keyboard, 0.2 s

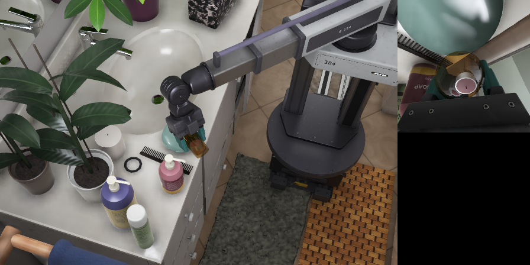R -46 1196 736, 22 93 -31, 81 0 59, 53. Base. Camera 1257, -2 84 54, 100 2 0

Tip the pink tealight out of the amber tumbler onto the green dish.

> r4 k2 l2 x10
